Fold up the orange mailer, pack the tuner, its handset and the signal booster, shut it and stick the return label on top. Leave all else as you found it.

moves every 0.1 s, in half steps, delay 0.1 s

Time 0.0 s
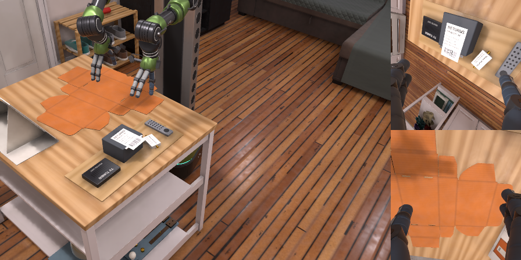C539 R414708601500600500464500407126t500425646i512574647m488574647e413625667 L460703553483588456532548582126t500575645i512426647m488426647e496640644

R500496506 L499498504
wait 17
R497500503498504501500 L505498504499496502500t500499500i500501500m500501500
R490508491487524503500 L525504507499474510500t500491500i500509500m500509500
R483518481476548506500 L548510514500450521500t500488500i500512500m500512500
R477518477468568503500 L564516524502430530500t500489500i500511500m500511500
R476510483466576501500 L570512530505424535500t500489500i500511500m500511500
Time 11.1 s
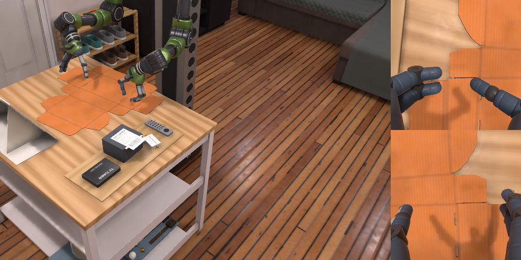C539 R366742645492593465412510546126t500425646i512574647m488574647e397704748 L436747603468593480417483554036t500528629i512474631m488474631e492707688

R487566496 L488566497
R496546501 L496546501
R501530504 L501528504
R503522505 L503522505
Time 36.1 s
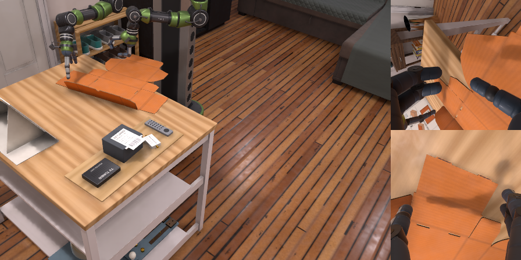C539 R356747666500600501492499600126t500425646i512574647m488574647e396695759 L404746714429570491570570486036t500528629i512474631m488474630e513700742

L575508544512430508500
L585508538512430508500
L592508534510428507500
L602506529509428507500
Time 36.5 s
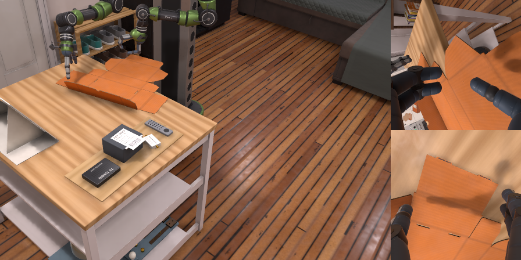C539 R356747666500600501492499600126t500425646i512574647m488574647e396695759 L417748720434568467566573519036t500528629i512474631m488474630e526699743

L609504525509428507500
L616500522509430505500
L619498519507428504500
R501498502 L624496516507428504500
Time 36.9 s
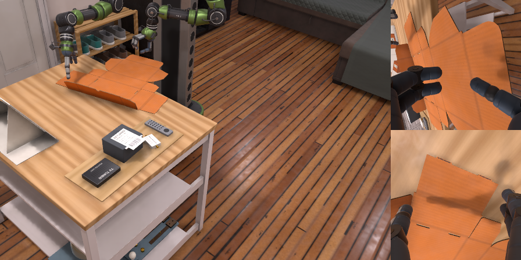C539 R356747666500600501492499600126t500425646i512574647m488574647e396695759 L435748724450568447550573547036t500528629i512474631m488474630e539696740

L621496513505432504500
L589496508503452503500
L549498503502474501500
hold
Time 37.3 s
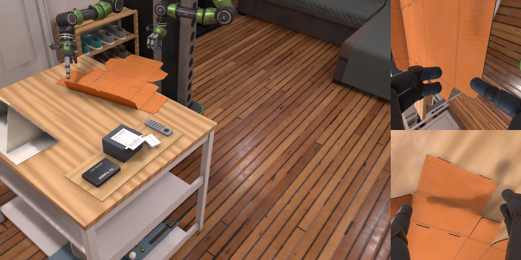C539 R356747666500600501492499600126t500425646i512574647m488574647e396695759 L454748725470569434529572563036t500528629i512474631m488474630e549692734

L504500501
hold
hold
R503522503500498500500t500508500i500492500m500491500 L498528508500498500500
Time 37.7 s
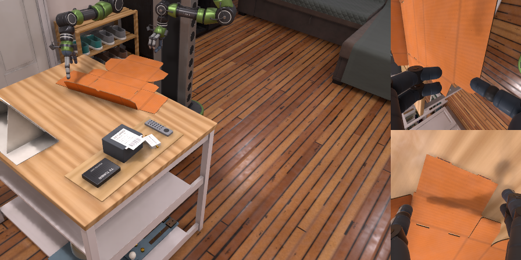C539 R356747666500600501492499600126t500425646i512574647m488574647e396695759 L455748725471569434528572564036t500528629i512474631m488474630e550691733

R503546503t500506501i500497501m500497501 L497558512
R503560503t500514504i500489503m500489503 L499580512
R502556501499498502500t500503499i500496499m500496499 L500580506
R502544501i500498499m500497499 L499568504
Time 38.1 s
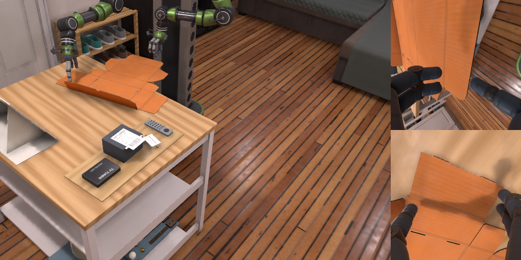C539 R357754666500600501491499600115t500435648i512567648m488567648e396695759 L454757727472569434527572564036t500528629i512474631m488474630e548692733

R502534501i500500498m500500498 L499552502
R501526502500500500500t500502500i500499500m500499500 L501536502500500500500
R501524502t500516503i500487502m500487502 L501522502
R501524504
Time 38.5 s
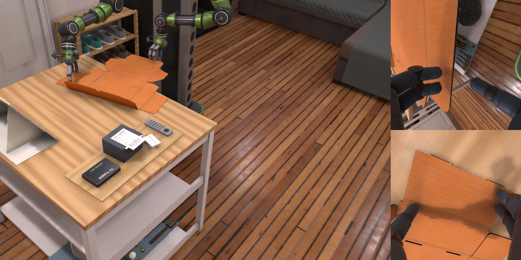C539 R357759666499600501491499600114t500435646i512566647m488566646e396695759 L454766727472569433527572564036t500528629i512474631m488474630e546693733

Rm500487502 L498504499
Rt500513502i500488502
Rt500511502i500490502m500489502
Rt500510502i500491502m500491502
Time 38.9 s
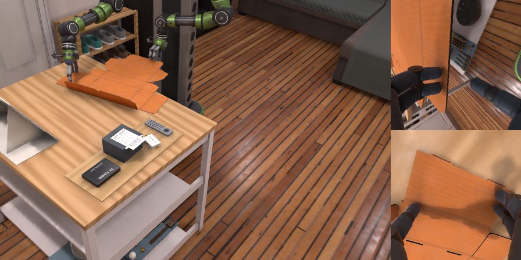C539 R357759665499600500491500600110t500437646i512564647m488564646e395695758 L455767727472569433527572564036t500528629i512474631m488474630e546693733

Rt500508501i500492501
Rt500506501i500493501m500493501
Rt500505501i500494501m500494501
Rt500504501i500495501m500495501 L497500497
Rt500503501i500496501m500496501
Rt500502501i500497501m500497501
hold
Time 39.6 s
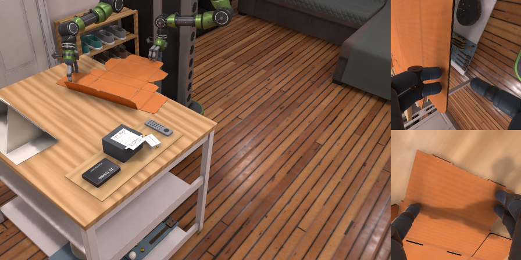C539 R357759665499600500491500600111t500437646i512564646m488564646e395695758 L454767727472569434527572564036t500528629i512474631m488474630e546693733

Rt500501500i500498501m500498501
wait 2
Rt500500501 L483462464t500508504i500491504m500491504
L471430434496500501500t500516515i500483515m500483516
L467424424491498504500t500520515i500478515m500477516
L475440443486500506500t500525511i500477510m500477510
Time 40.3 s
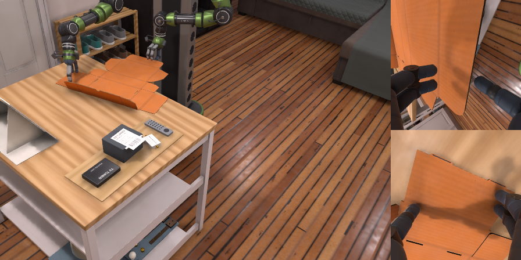C539 R357759665499600500491500600111t500437646i512564646m488564646e395695758 L452760720472569433527573563058t500538638i512462640m488463640e547693737

R500524506 L485438471476500510500t500523504i500480503m500480503
L493416494467500514500t500520501i500485501m500485501
L500386506458500517500t500515499
L502366509451500519500t500509499
